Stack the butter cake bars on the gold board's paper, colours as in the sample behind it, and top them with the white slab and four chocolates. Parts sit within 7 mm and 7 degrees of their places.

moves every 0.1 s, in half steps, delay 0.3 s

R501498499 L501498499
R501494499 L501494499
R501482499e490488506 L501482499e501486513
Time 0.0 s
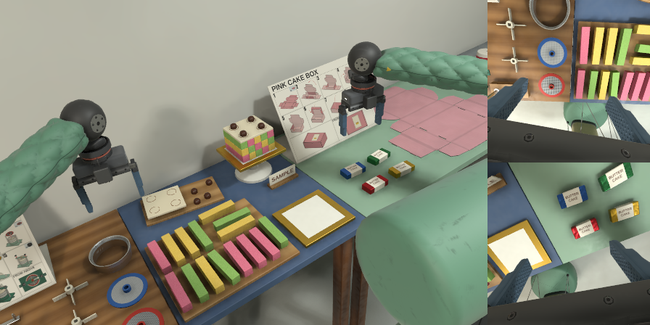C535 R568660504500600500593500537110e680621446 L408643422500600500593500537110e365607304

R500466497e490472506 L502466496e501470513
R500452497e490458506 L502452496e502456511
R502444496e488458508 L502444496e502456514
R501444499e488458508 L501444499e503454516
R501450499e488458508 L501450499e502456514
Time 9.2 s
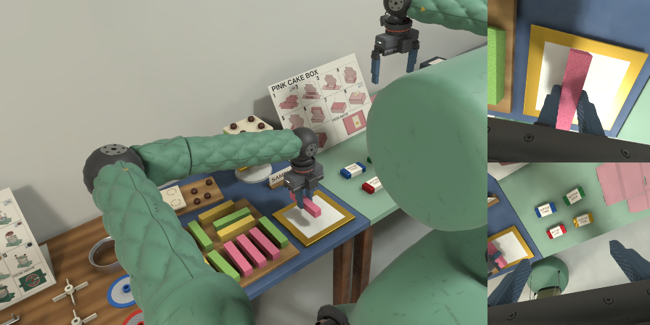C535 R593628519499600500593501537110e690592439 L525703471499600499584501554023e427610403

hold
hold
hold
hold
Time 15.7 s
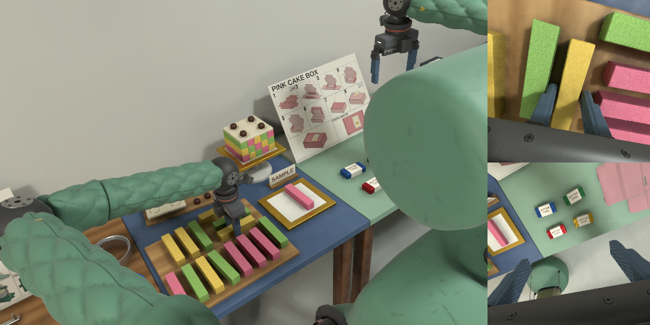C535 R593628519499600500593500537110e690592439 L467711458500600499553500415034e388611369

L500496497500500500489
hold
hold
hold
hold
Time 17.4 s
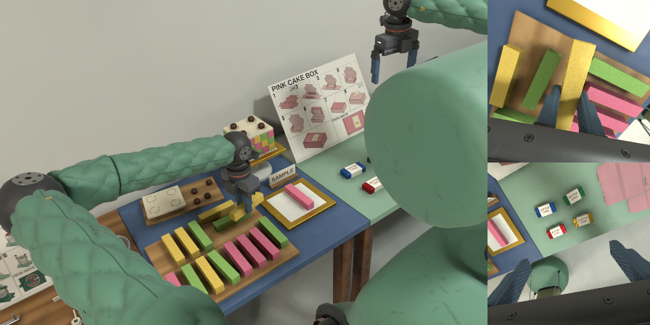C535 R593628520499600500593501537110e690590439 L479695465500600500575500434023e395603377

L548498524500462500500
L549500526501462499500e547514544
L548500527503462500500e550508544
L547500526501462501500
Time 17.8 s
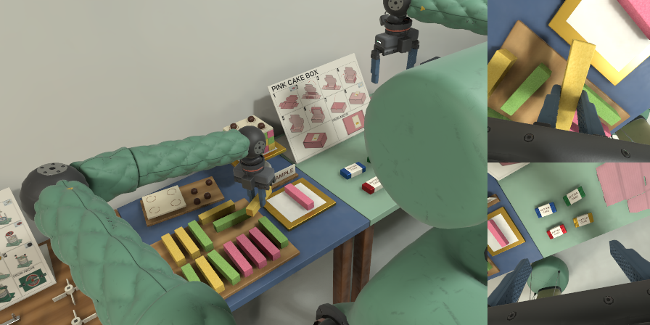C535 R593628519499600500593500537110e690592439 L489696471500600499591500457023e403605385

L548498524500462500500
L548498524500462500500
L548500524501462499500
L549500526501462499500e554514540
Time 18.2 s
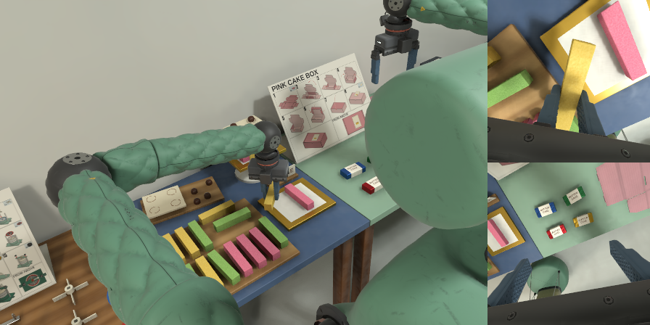C535 R593628519499600500593500537110e690592439 L499696477500600500599500483023e411605392

L548500527500462500500
L551500527500462500500
L548502524501462501500
L547502526503460500500
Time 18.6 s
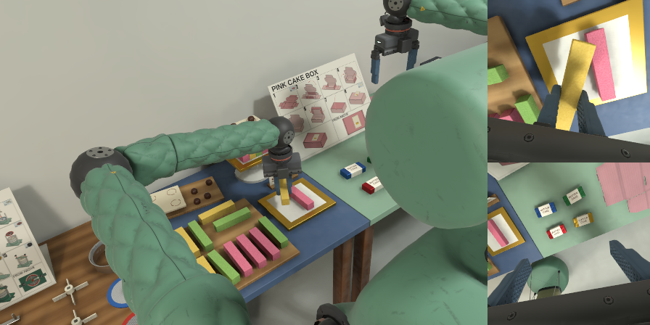C535 R593628519499600500593500537110e690592439 L509697483500600499599500511023e420607399

L547502526501462499500e560516535
L547512526501464499500
L545520524500466500500
L537526518500476500500
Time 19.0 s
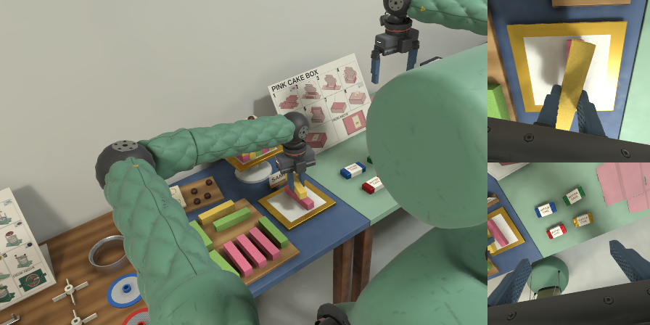C535 R593628519499600500593500537110e690592439 L520698489500600500591500540023e430608405

L528522513500486500500
L514512507
hold
L499496499503500500500
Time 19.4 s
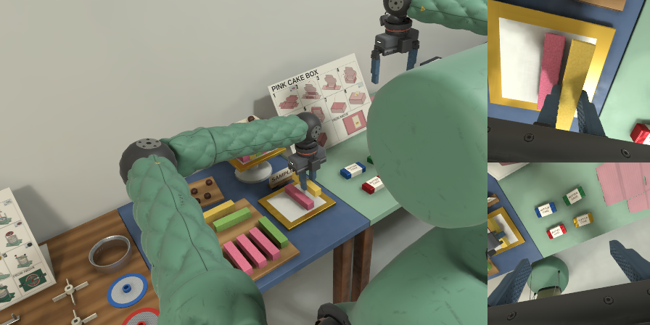C535 R593628519499600500593500537110e690592439 L528704493500600499584501554023e438612409

hold
hold
L499522499
L499544499
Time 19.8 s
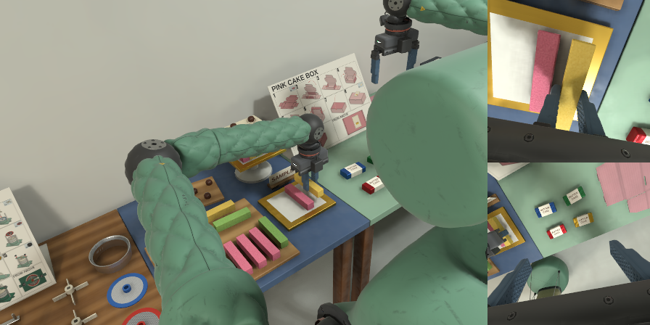C535 R593628519499600500593500537110e690592439 L528704493500600500584500554023e439613409

L499542496
L499516499500500500507e519518507
hold
L499496496
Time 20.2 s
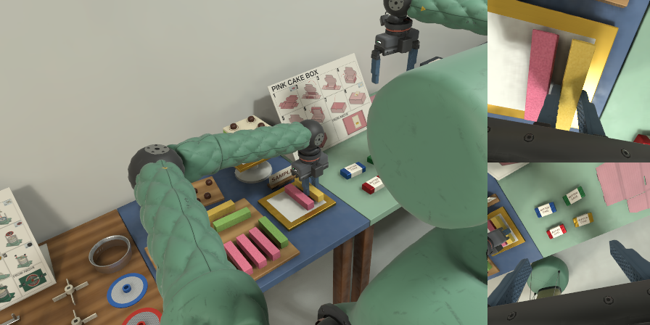C535 R593628519499600500593501537110e690592439 L528711494500600500584500554023e440617410

hold
hold
hold
L500472497
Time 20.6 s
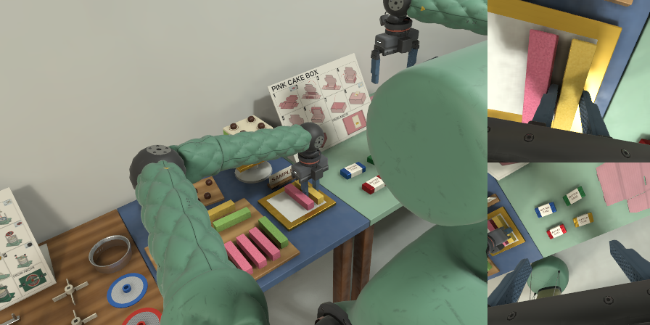C535 R593628519499600500593500537110e690591439 L528711494500600500584500554030e440617410

L498446494
L487430482
L472436466e470470487
L455454443500502497500e449472476
L442474428500502497504e434484465
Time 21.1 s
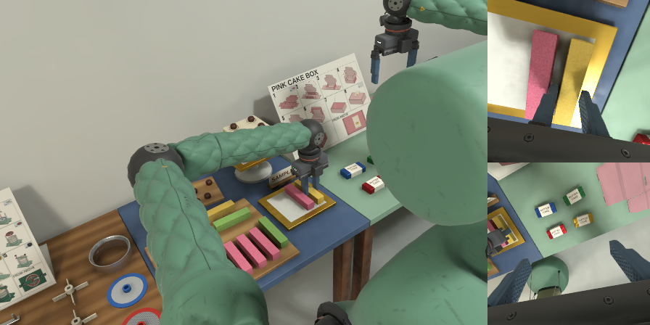C535 R593628519499600500593501537110e690591439 L528705493499600500584501554030e438612409

L433490418
L430500415
L432506414499502501500
L434508417e434502449
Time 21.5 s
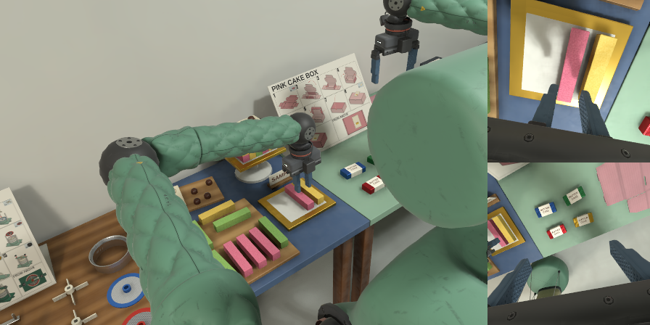C535 R593628519499600500593500537110e690592439 L518697481501600500585499553033e422606400

L433512415e434506446
L437516422e442508450
L453522440e460514463
L469522458e479516479
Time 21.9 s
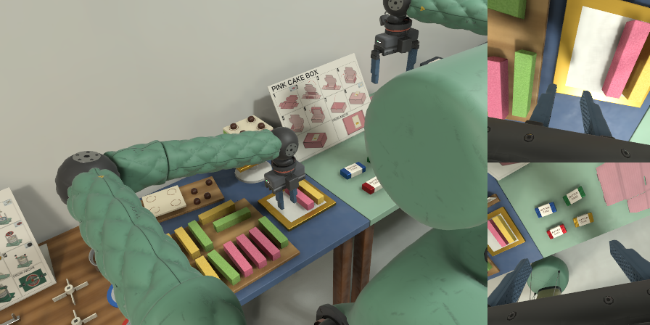C535 R593628519499600500593501537110e690592439 L503699462500600500585500553034e406605388

L484514479
L496502493500502500500
hold
hold
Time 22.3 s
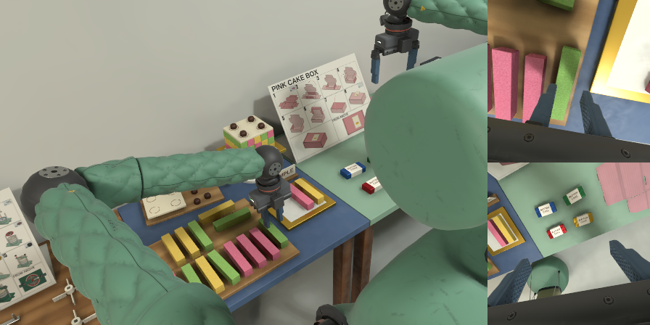C535 R593628519499600500593500537110e690592439 L496703454500600500585500553034e399607382

L497522497500498500500
L496544496
L496544496500498500500
L499524499
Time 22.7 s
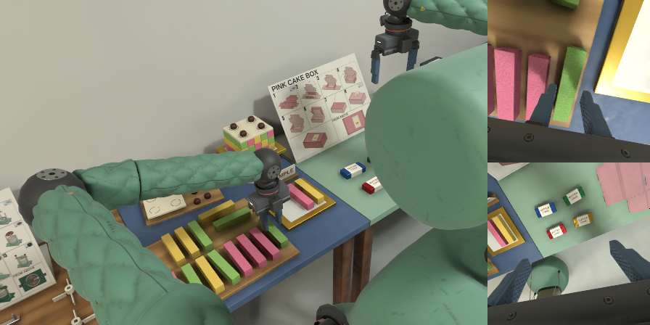C535 R593628519499600500593501537110e690592439 L496703453500600500585500552034e399608382

hold
hold
hold
L497496497500500500489
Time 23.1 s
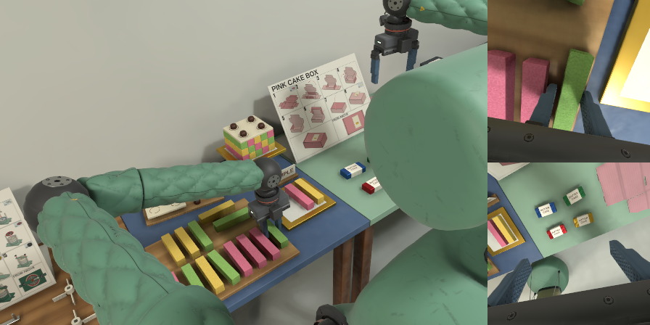C535 R593628519499600500593500537110e690592439 L495712453500600500585500553034e400612382

L497498497
hold
hold
hold
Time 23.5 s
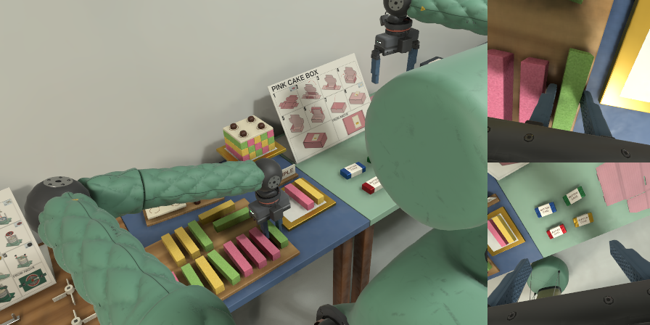C535 R593628519499600500593500537110e690592439 L495711453500600500585500553025e400612382

hold
L500484497e505492506
L501466499
L506446510
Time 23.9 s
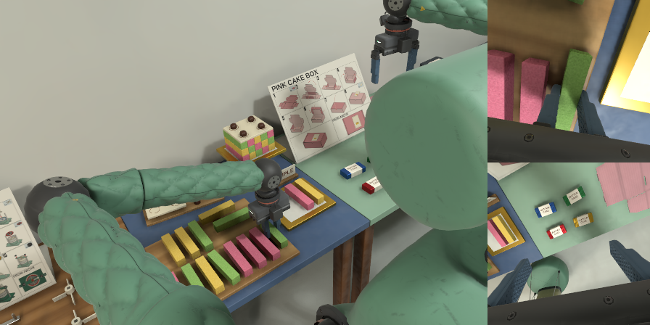C535 R593628519499600500593500537110e690592439 L495711453500600500585500553024e400612382

L511436525
L521436545
L530446564e547486544
Re485500510 L536472580500498500500e564500561
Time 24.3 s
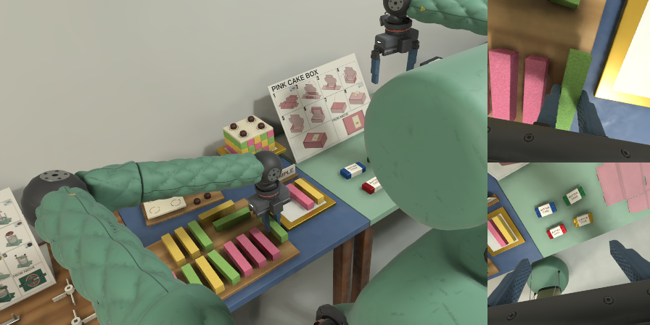C535 R593628519499600500593500537110e690592439 L496703456500600500585500553024e401607383

L540496588e573516561
L540522585e574534560
L535524579503498500500
L525534555
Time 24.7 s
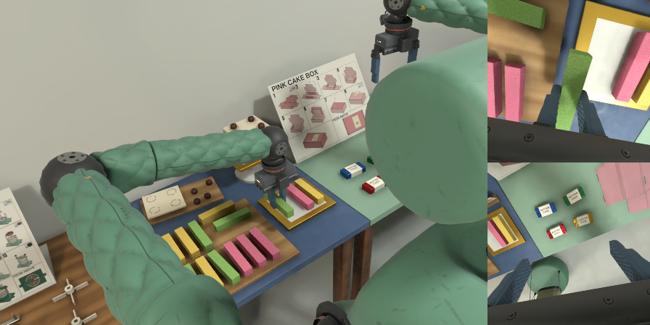C535 R593629519500600500593500537110e690592439 L504697471500600499584500554024e411605392

L516528534
L506516513
L500504503
L499498499
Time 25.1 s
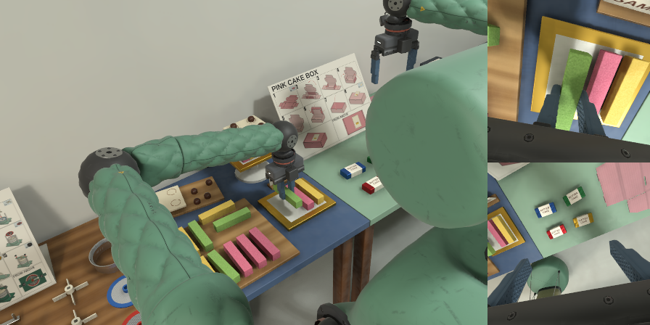C535 R593628519499600500593500537110e690591439 L509703484500600500584500554024e421610400

hold
L500502497
L499522496
L499542496
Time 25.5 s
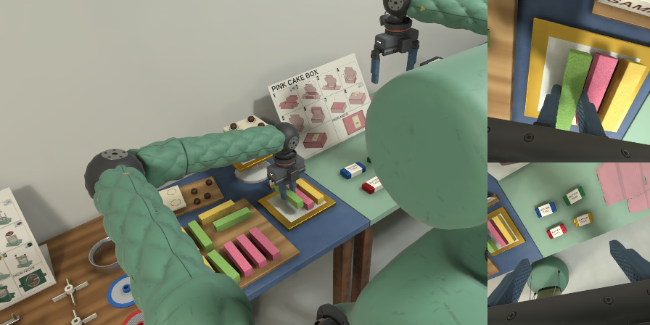C535 R593628519499600500593500537110e690591439 L510704485500600500584500554024e422611400

L497536497
L499518499500500500506e515518508
L500502497
hold
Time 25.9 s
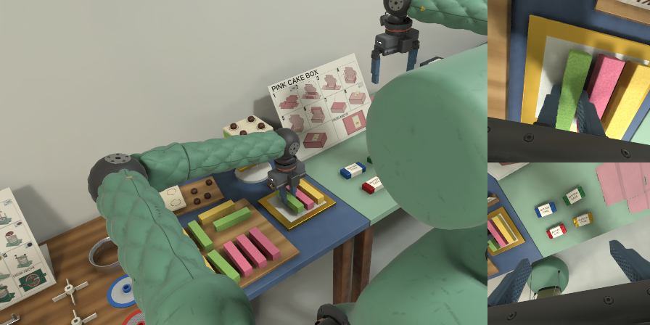C535 R593628519499600500593500537110e690591439 L510711485500600500584500554024e423615400

hold
hold
hold
L499472499
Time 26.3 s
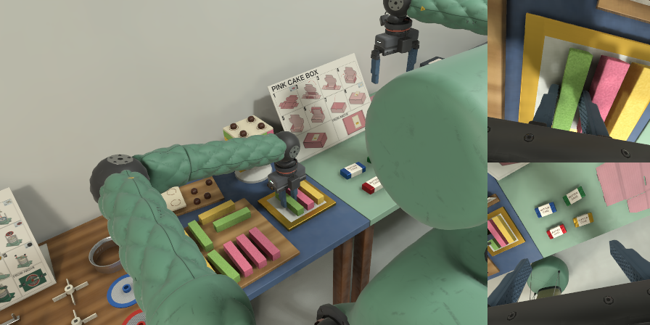C535 R593628519499600500593500537110e690591439 L510711485500600500584500554030e423614401

L496448498500502500500
L486434496500508500500
L473442494500516500500e488476492
L461454495500526500500
L455468494500534500504
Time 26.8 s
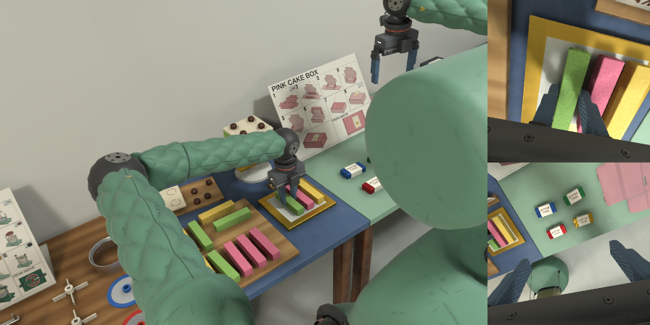C535 R593628519499600500593500537110e690591439 L509705485500600500585500553030e421611400

L452484494499538499500
L452492494500538500500
L454498493500538500500e485506489
L454498493500538500500
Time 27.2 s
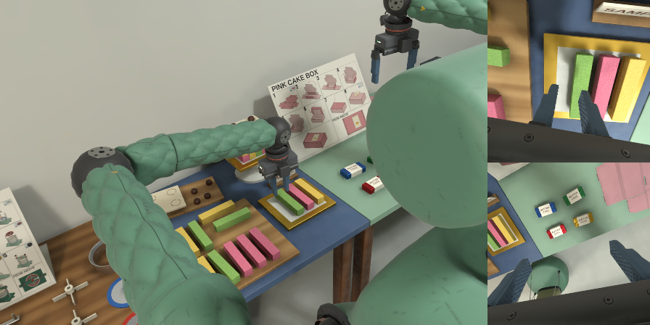C535 R593628519499600500593500537110e690591439 L502697484500600500593500536034e415607395

L454498493500538500500
L454500493500538500500
L452500494500538500500
L455500494500536500500
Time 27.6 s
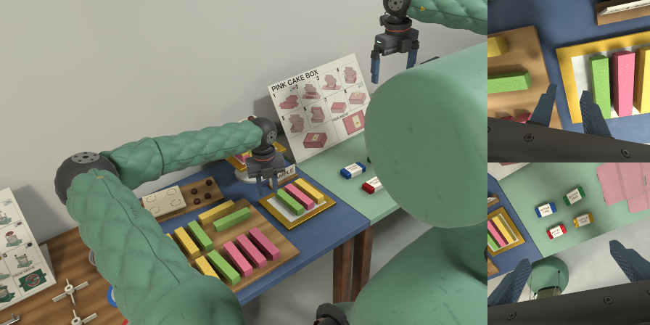C535 R593628519499600500593500537110e690591439 L491697483500600500600500506034e410606391

L454500493500538500500e486504491
L454500493500538500500
L454498493500538500500
L454500493500538500500
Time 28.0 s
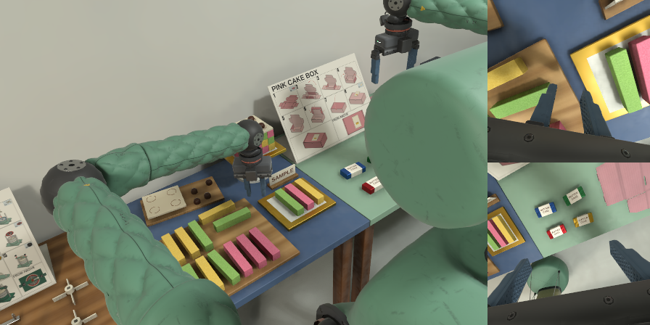C535 R593628519499600500593500537110e690591439 L482698482500600500598500479034e405607387

L454500493500538500500
L452500494501538501500
L454500493501538501500
L454502493500538500500e491506492
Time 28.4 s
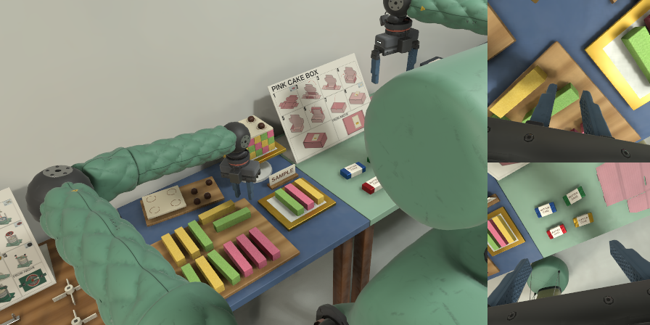C535 R593628519499600500593500537110e690591439 L474698481500600499590499456034e400607382

L454502493500536500500
L455502494500538500500
L454508493500538500500
L457514493500534500500
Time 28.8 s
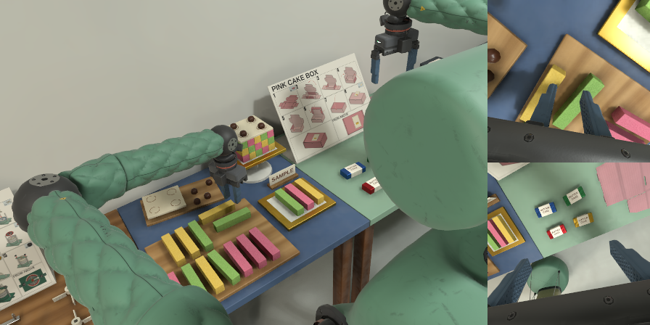C535 R593628519499600500593500537110e690592439 L464699480500600500575500434034e396607378

L461516495500526500500
L470514497500514500500
L482510495500506500500
L493502495
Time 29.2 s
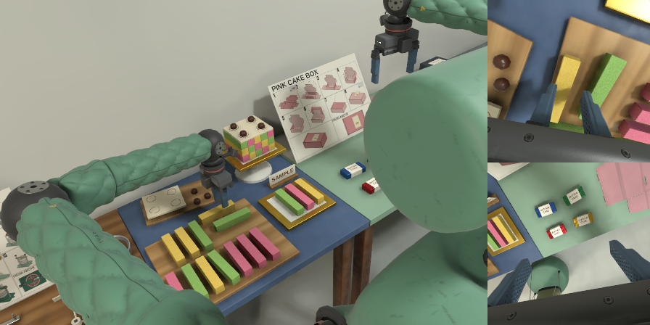C535 R593628519499600500593500537110e690592439 L454702480500600500555500416034e393609374

hold
hold
L502504496e512508513
L502514496503500500500e512508513
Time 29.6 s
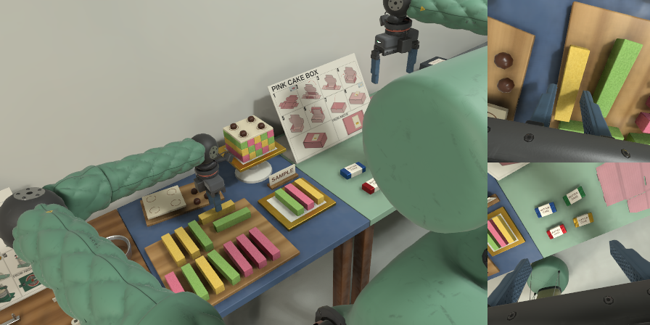C535 R593628519499600500593501537110e690592439 L452703479500600499552500415034e392610373

L503528497e515522516
L500536497e516532518
L500530497
L499514499
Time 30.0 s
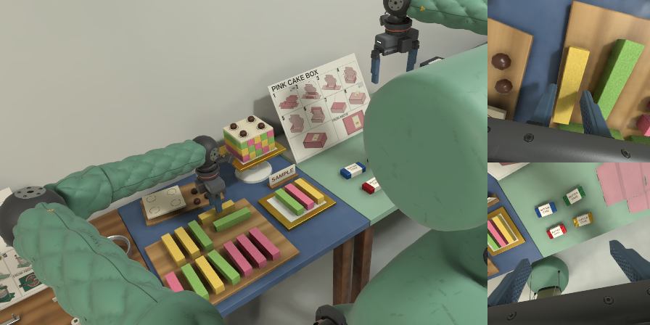C535 R593628519499600500593500537110e690591439 L452706479500600501552501415034e392611374

hold
hold
L497496497500500500489
hold
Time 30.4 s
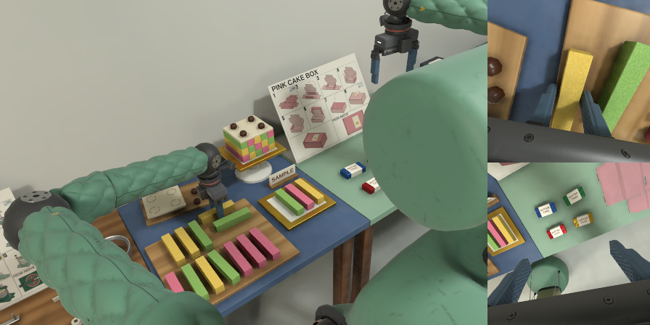C535 R593628519499600500593500537110e690592439 L453711479500600500552501415034e393613374

hold
L500498497
hold
hold
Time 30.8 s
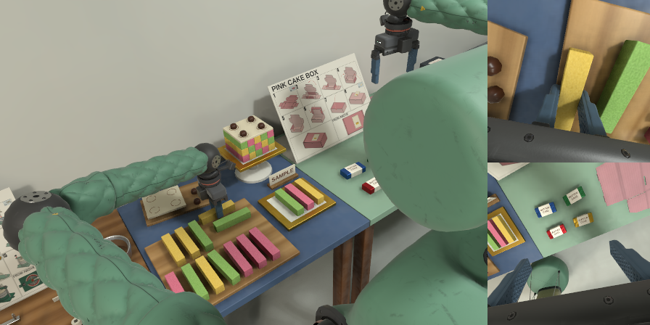C535 R593628519499600500593500537110e690592439 L452711479500600500552500415024e393613374

hold
L500484497
L501468499500498500500
L510448499500492500500
L521440497500484500500e511476512
Re487506512 L531440496500474500500
